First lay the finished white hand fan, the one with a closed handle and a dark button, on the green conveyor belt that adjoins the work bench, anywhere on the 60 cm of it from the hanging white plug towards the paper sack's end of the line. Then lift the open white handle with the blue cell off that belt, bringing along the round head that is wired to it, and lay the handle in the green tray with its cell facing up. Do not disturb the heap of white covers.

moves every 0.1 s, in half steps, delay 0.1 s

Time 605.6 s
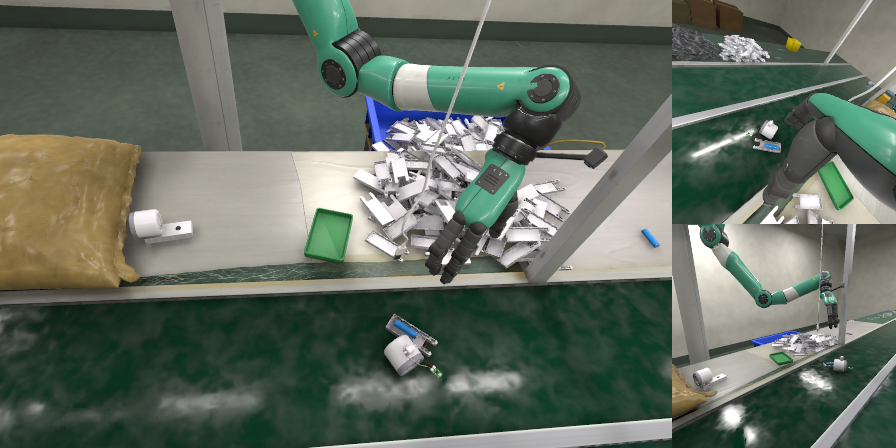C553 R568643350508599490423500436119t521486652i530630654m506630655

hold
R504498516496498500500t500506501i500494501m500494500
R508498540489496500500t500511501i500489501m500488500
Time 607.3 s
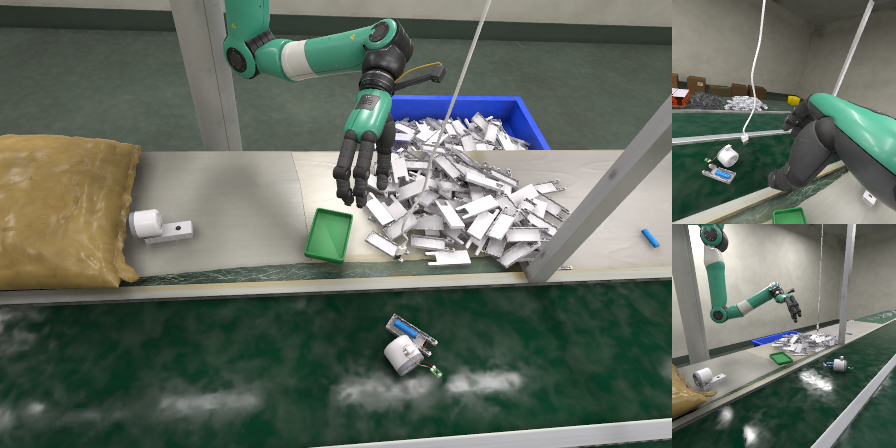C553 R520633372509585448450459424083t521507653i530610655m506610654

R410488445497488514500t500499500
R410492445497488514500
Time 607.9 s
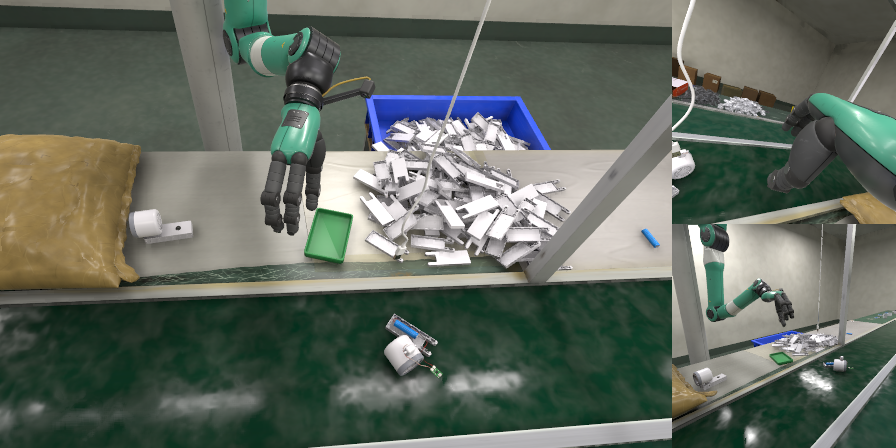C553 R489632356503587450470453417084t521506653i530610655m506610654

R398516490496486517500
R399522507494488518500
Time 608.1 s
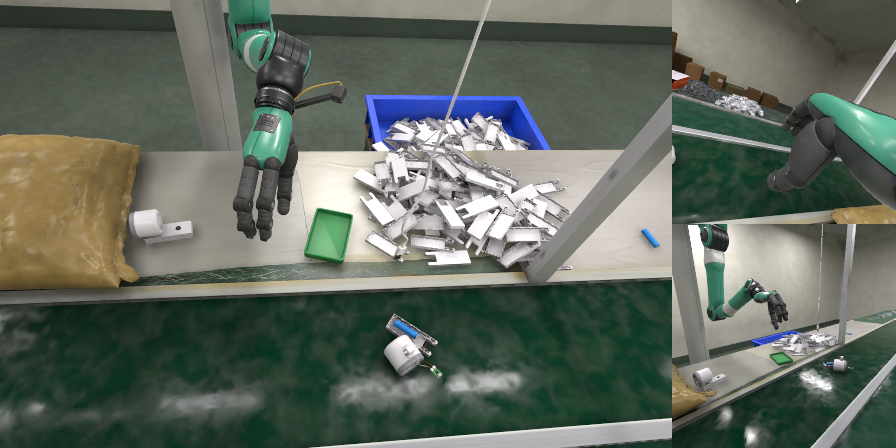C553 R478633355501587450478451415084t521506653i530610655m506610654

R402528524495488519500
R405532533498490520500
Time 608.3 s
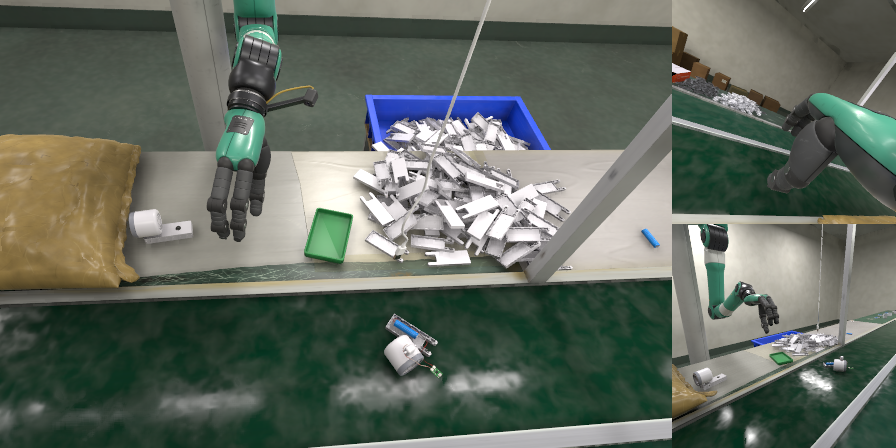C553 R467636357498586449486449415084t521506653i530610655m506610654

R411536541498492520500
R415538546498494520500
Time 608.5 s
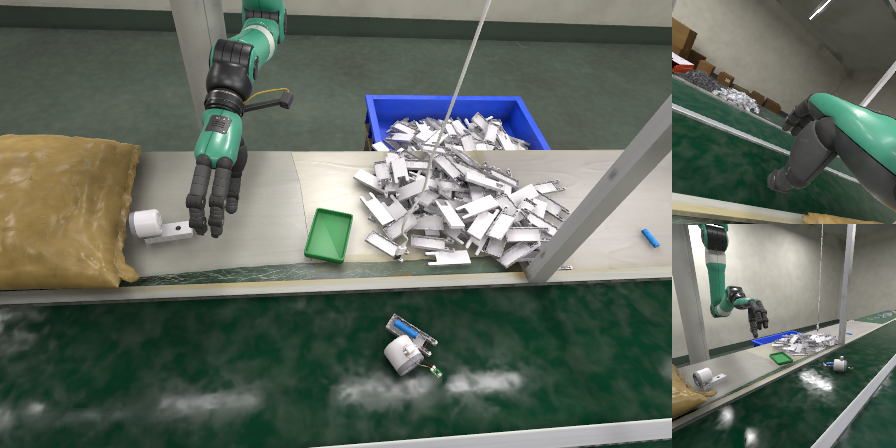C553 R458640362493585448493447415084t521506653i530610655m506610654

R417540550498496522500
R419542551500496522500
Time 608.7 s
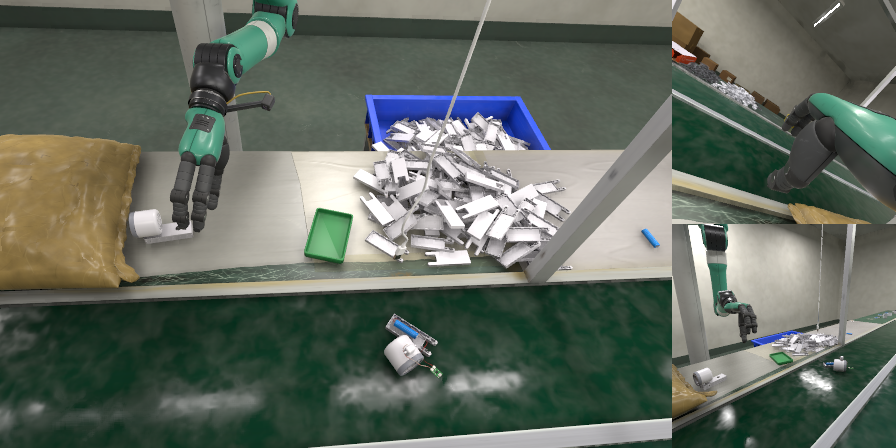C553 R448644367488584447499446416084t521506653i530610655m506610654

R422546552501496523500
R425548553501498523500
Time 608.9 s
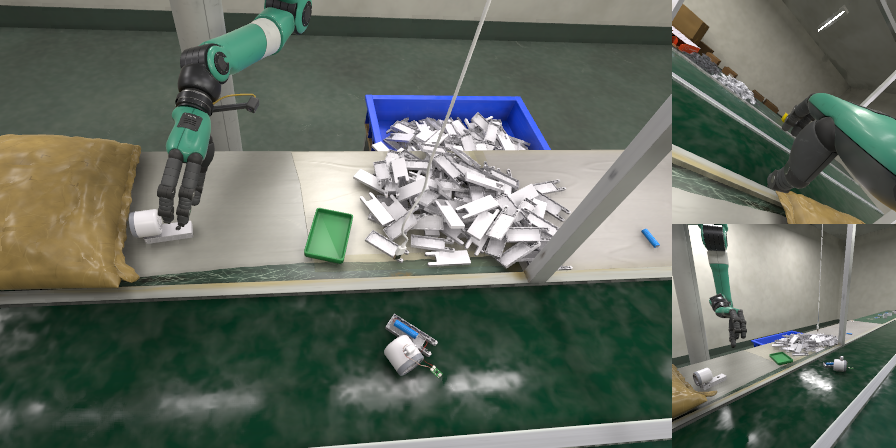C553 R439649373482583447505447416084t521506653i530610655m506610654

R425548555501500523500
R428550556503498523500
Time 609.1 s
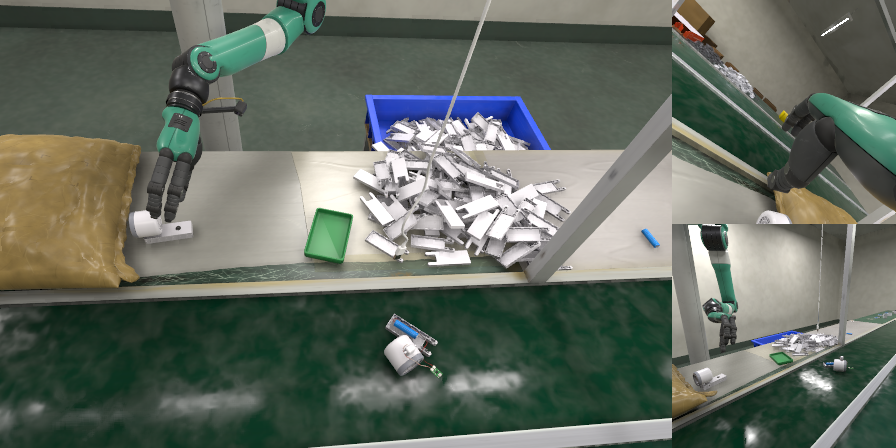C553 R431654379475581446510447416084t521506653i530610655m506610654

R435548553502498521500
R442544548501500519500
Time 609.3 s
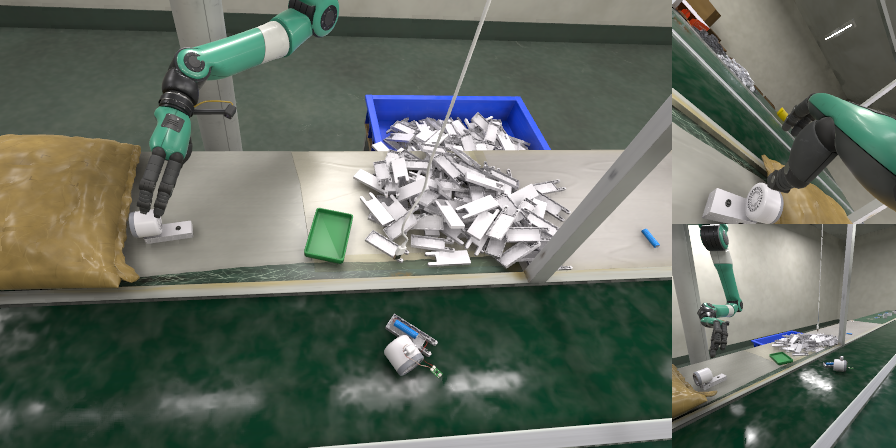C553 R423659385470579446515448416084t521506653i530610655m506610654

R457534537502500514500
R473522524502500510500
